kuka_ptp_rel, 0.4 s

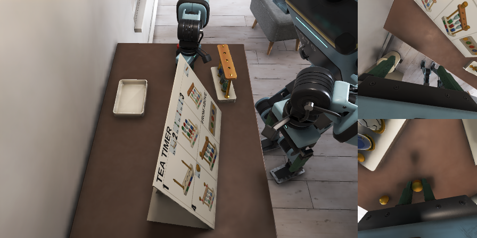R joints 126 31 -95 92 -89 86 -70, 559 -145 36, -1 0 -100, 76 65 -1, 25. L joints 155 59 -103 103 108 -100 43, 494 337 208, 0 0 -100, 0 -100 0, 110. Torso joints 286. Base. Camera 847 590 809, -19 -56 -80, -94 33 -1

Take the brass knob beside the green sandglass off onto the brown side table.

R: PTP_REL {A1 -1.58, A2 -0.08, A3 -0.64, A4 -0.37, A5 -1.37, A6 -1.41, A7 0.81}
R: GRIP(15.8)
